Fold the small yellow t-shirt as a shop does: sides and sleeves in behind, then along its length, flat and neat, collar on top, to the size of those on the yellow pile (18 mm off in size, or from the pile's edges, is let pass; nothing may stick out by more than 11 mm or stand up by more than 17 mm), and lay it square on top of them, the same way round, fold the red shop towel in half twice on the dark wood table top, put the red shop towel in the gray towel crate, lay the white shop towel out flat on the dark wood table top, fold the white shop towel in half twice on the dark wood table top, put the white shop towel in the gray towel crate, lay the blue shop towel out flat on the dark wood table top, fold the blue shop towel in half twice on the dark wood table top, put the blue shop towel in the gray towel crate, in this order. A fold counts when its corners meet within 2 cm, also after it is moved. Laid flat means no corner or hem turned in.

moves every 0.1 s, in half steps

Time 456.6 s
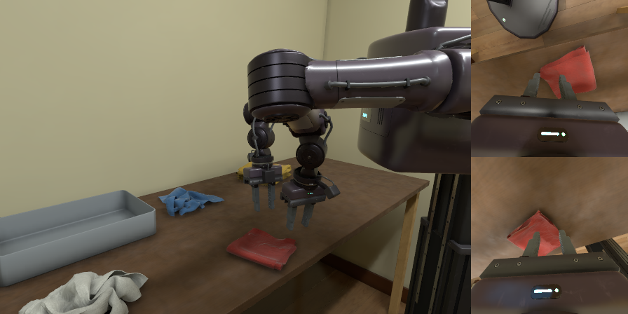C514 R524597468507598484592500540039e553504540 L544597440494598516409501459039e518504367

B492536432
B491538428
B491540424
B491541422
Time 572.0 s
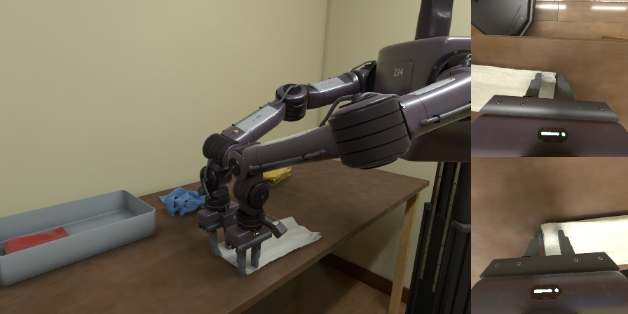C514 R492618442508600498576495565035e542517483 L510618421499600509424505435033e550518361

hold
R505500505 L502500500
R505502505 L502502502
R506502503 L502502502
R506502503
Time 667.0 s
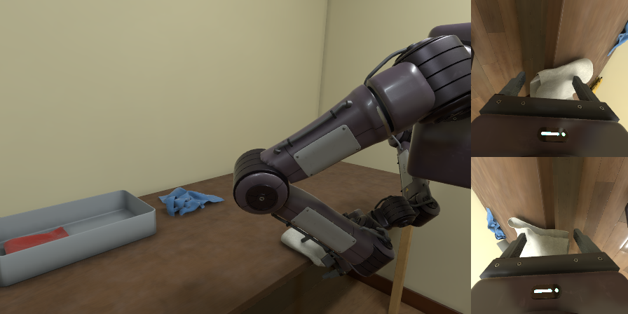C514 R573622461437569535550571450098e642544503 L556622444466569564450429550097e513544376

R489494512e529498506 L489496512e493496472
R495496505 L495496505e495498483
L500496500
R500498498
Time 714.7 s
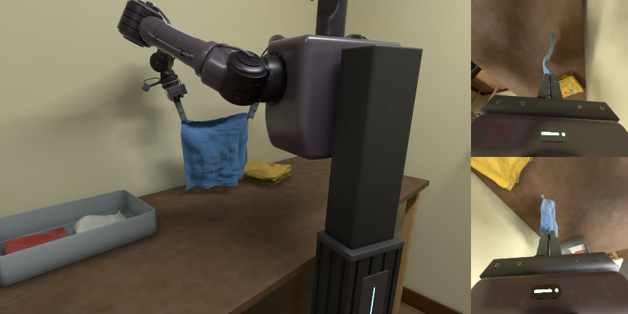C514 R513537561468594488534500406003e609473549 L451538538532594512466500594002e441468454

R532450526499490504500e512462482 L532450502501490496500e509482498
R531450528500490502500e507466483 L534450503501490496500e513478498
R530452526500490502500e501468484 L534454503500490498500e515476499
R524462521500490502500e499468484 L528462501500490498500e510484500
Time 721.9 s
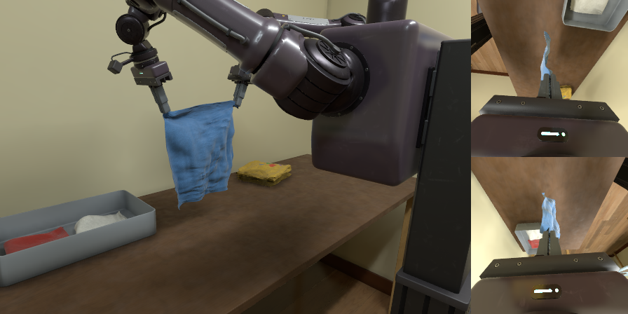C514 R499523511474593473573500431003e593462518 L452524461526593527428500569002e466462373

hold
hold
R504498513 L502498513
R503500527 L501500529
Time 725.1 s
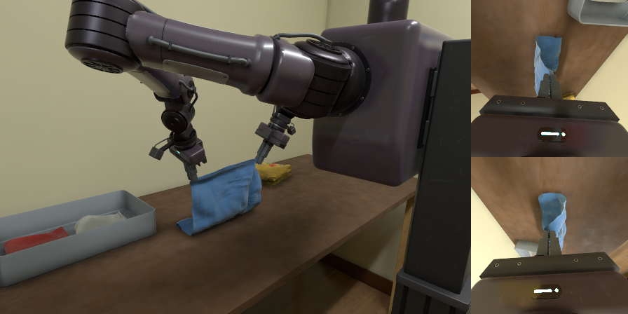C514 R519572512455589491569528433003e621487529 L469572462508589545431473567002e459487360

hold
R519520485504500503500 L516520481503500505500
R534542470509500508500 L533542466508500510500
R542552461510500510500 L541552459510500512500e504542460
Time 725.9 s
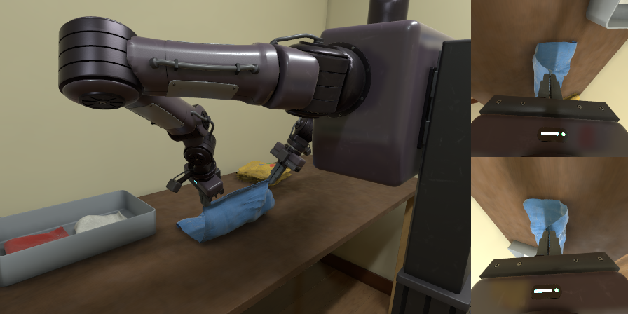C514 R530588501446584500565541436003e632499527 L481588451499585553435459564002e461499347

R540546463510500510500e538542485 L538546461510500510500e520540459
R540546463510500510500e540542483 L538544462510500510500e519536463
R540544463510500510500e536540481 L538544462510500512500e519534467
R539544465510500510500e534540480 L538546462510500512500e521536467
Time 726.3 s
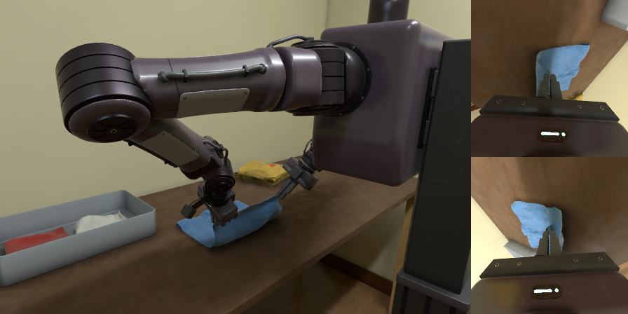C514 R538598493440580506562551440003e641508524 L489598443493580559438450560002e465507339

R537544464510500510500e526540481 L536544462510500510500e517534475
R537542464510500510500e517538485 L536540462510500510500e515534485
R539540465510500510500e511540486 L536538462510500510500e512536490
R539534465510500510500e509544483 L535534464510500510500e511538498
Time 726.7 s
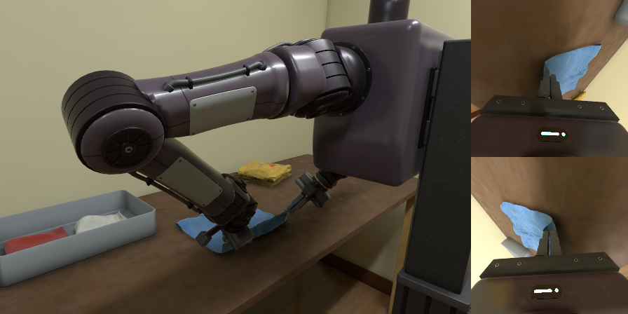C514 R546607486435575511558559443003e645517520 L497607435488575565442442557002e469515335

R537530464510500510500e505544485 L534530464510500510500e507538503
R537524466507500507500 L533522466508498510500e508536500
R535520468505500505500 L533518466505498507500e510534500
R534514470e507528485 L533516466e513526498
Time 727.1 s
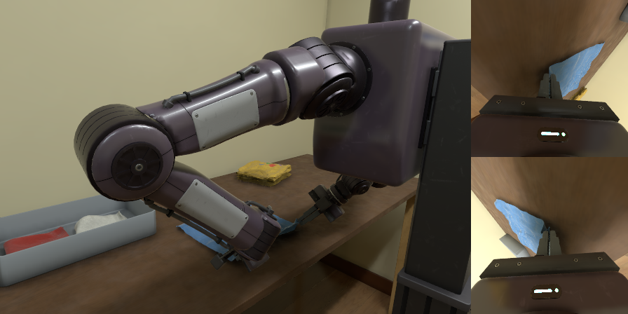C514 R554613478431571515555565447003e645525517 L505613428483571569446435553002e471522335

R535512468504500503500e509526483 L531512467504500503500e513524494
R529508475504500503500 L525508474e516520493
R520504483 L518504481502498502500
R510502492
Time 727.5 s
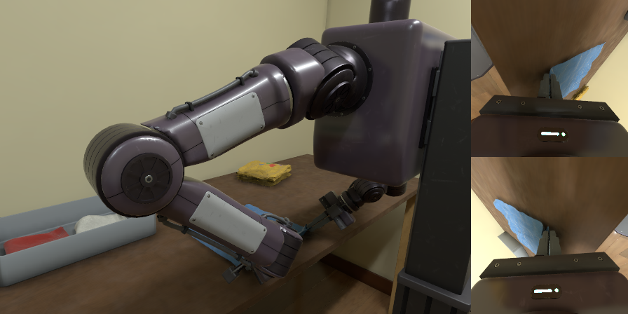C514 R560615473430569516554567448003e646529515 L510615422482569570446433552002e474526334

L501500496500500502500
hold
hold
hold
R500496500500500500507 L498496500500500500510
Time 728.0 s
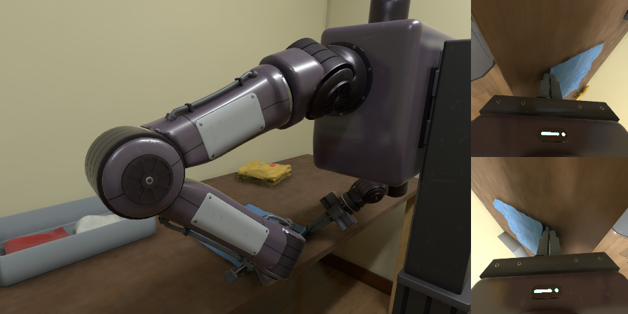C514 R560615473430569516554567448003e646530514 L510615422482569570447433552002e474527334

R497494504500500500516 L495494503500500500516
R495492505 L495494505
R495492503 L497494504
L500496502
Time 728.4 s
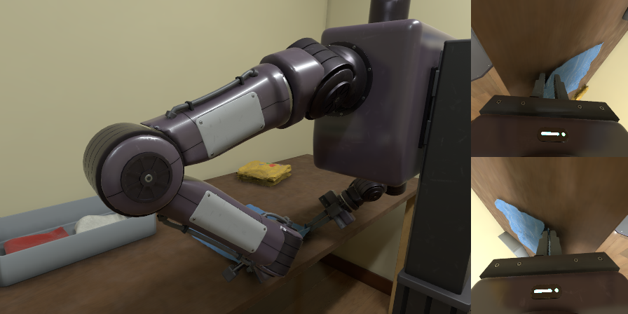C514 R559614474430569516554566448011e647529515 L509614423482569570447433552018e474526333

hold
hold
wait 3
L500498500
L500500502
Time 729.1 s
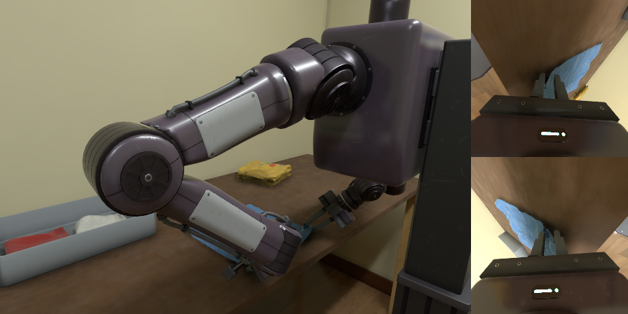C514 R559614474430569516554566448019e647528515 L509614423482569570447433552018e473526333

hold
hold
hold
R509500498 L502498490
R517498497e516494493 L501498482498500498500
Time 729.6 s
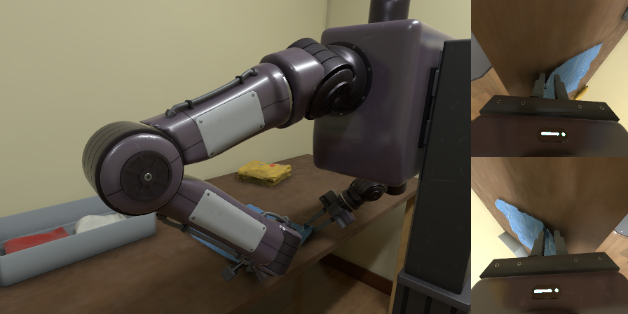C514 R560614473430569516554566448019e647528515 L509614422482569570447433552018e474525333

R524494501498500498500e526480491 L501494476
R527492505496500497500e528468493 L497492473496500497500
R524490511493502495500 L492490476493498495500
R519488516492502488500 L487486481489498492503
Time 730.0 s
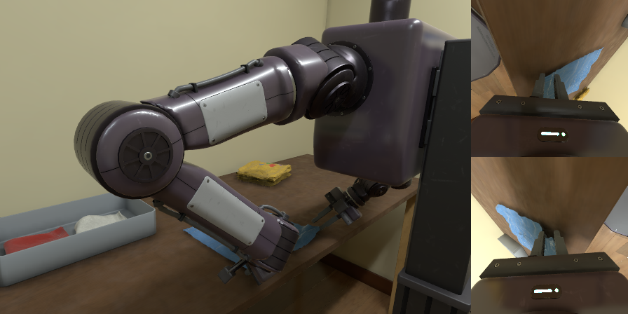C514 R565612475433573514556562445019e653522513 L508613417484573567444438555018e474519329

R514482521491502484500 L480482486486498489500
R510476524487502481503 L476476489482498486500
R505468529486502479500 L469468494480498486500
R499464535488502479500 L466464497478498488500
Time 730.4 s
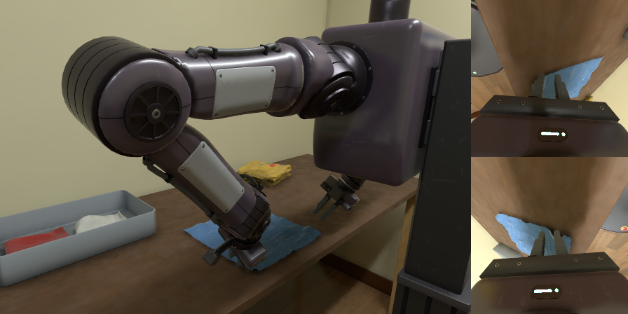C514 R566607481444582508563549439019e659508511 L501607415490582556438451561021e477505322

R498468532489502484500 L469468500482498488500
R499476524492502486500 L475476501487498491500
R502488513 L488488500
R502496502498500498500 L498496498496500499500
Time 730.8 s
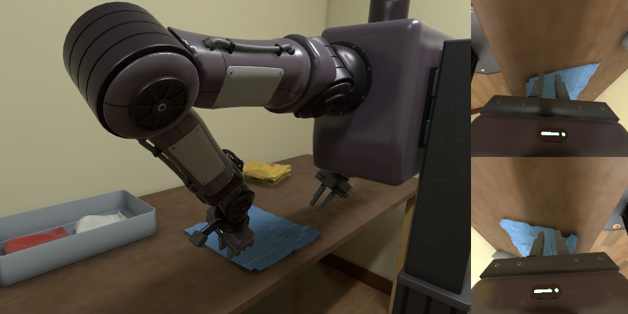C514 R566602486451587505565541436022e662502509 L497603416494587549435459564021e480500320

hold
hold
hold
R499504494497500493503 L506504503494500497503
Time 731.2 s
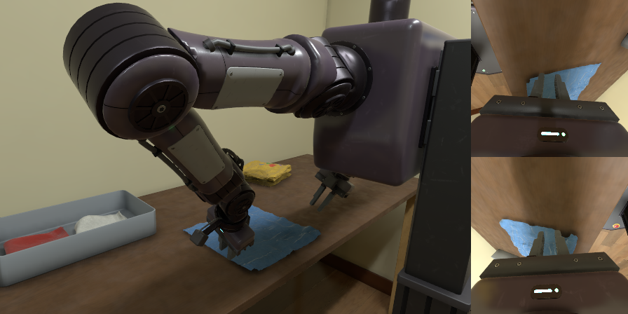C514 R566603486451587504566540436022e662502509 L497603416494588548434460564021e480501320

R498508489494500487506 L511508506487500493506
R495510485492502480500 L514510511479500492500
R495512483491502474509 L516512511473500491510
R495512483492502470500 L518512512471500490500
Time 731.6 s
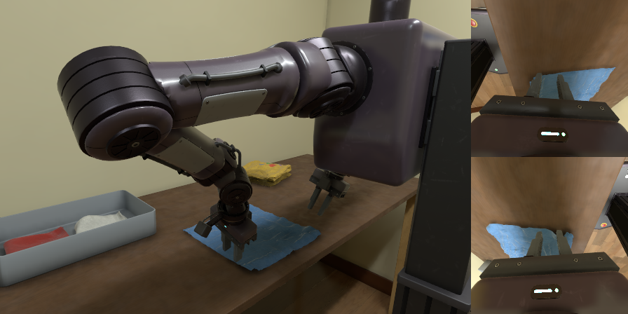C514 R565605483466594499570525433031e653509516 L500605418500594533432475570031e472508329

R495512483490502469506 L518512512471500490503
R496512481490502469500 L518512512469500490500
R496512481490502469504 L520512510469498490504
R496510481490502469500 L520510510469498490500
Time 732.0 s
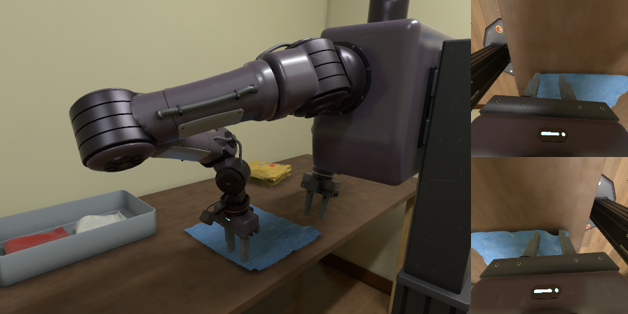C514 R563607479485599493572506431038e633519524 L503608421506599515431494572038e462518349

R496510479490502469503e402522520 L520510510469500490503e476522601
R496510479492502470500e403510516 L520510512472500488500e483510601
R496508481491502472500e410502511 L518508512471500490500e488502595
R497506483492502476500e430498505 L515506507477500492500e493498576
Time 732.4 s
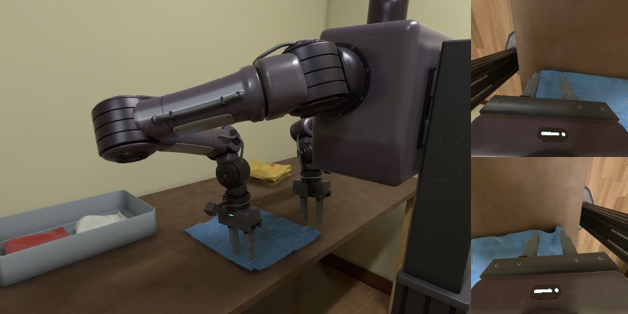C514 R561610475509598485570483430041e613522528 L508610424515598490431517571041e459521371

R500504488493500482500e451496501 L513504505483500495500e498496555
R502502492e475494501
Re490496500 L504500499498500500503
hold
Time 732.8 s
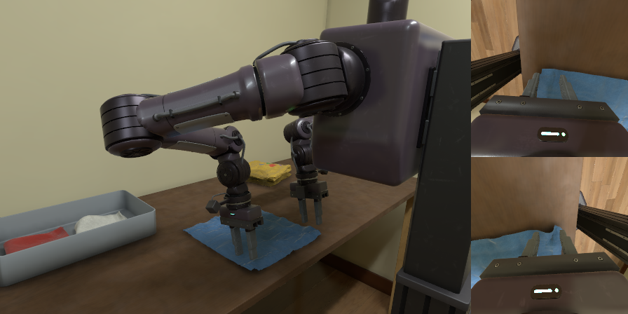C514 R561610474515597482569477431041e607521528 L509610425517597485432523569041e458521378

R500498498500500500500
hold
hold
hold
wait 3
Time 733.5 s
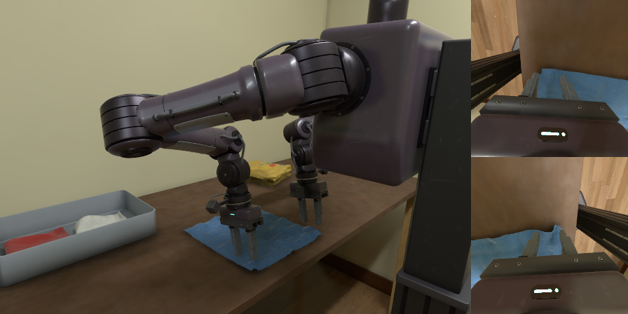C514 R561610474515597482569477431041e607521528 L509611425517597485432523569044e458521378

R502506498498500498500 L502506500
R502514500495500495500e490500500 L502516498e500496510
R502518500493500493500e485496501 L502520498e498492512
R500516500493500495500e484496501 L502518500e500496510
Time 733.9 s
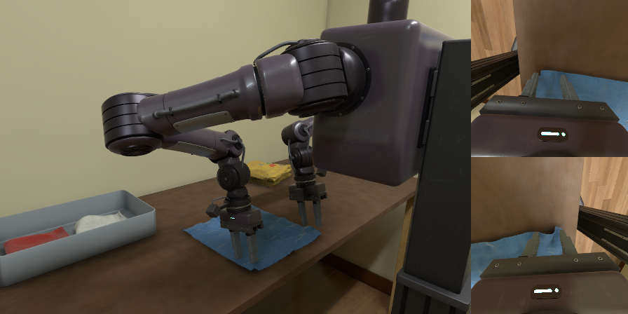C514 R562613474518596479568473432041e605521528 L509614425517597485432523569044e458521379

R502516498493500495500e484498499 L502518498e501502506
R502514498495500495500e484498499 L500516498
R500508498e488496500 L502510498
Re494500499
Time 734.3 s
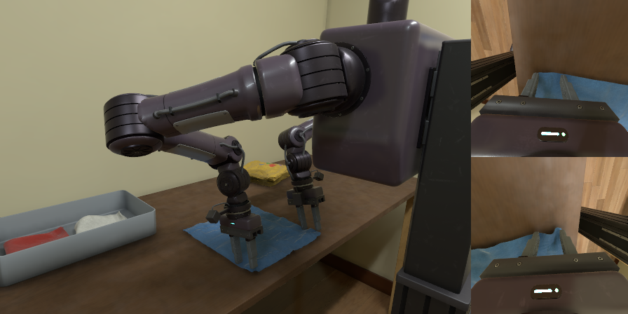C514 R561616474521595476567468433041e602520528 L509617425517597485432522569044e458521380

R502500500500500500503
R502500500500500500503
R502500500500500500503
R502500498500500500503
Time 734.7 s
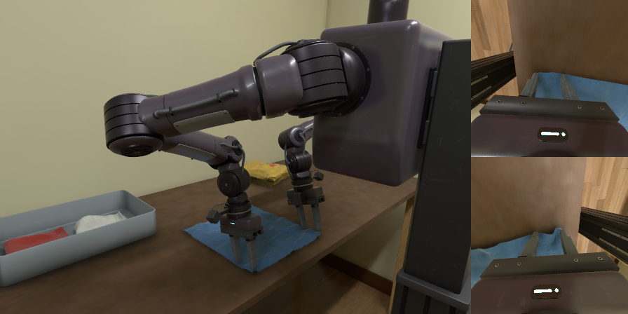C514 R562616474521595476567468433044e602520528 L509617425517598485432522569044e458521380

hold
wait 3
R505502495 L505502493
R510502492 L510502490
R515500487 L515502485
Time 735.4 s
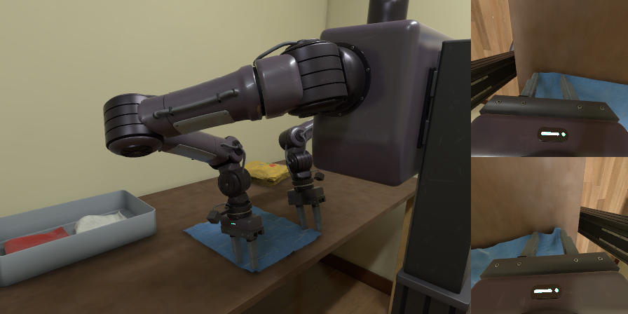C514 R562616474521595476567468433044e603521528 L510617424516598486432522570044e458521379

R518500483 L518502479
R518502481 L521502478
R518502481 L521502478
R518500483 L520502479
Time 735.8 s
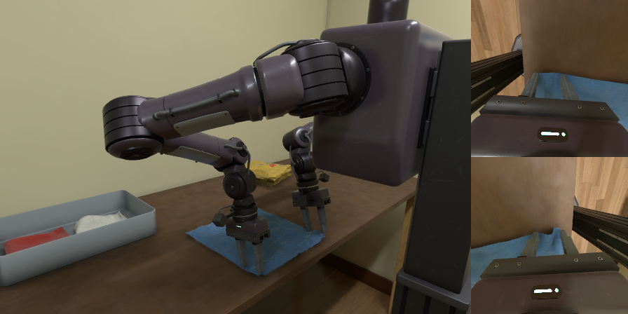C514 R565616470521595476567468433044e604521528 L513617420516598486432522570044e459522378

R520500481498500498500 L520502479
R520502481 L520502479
R518502483 L521502478
R518502481 L521502478
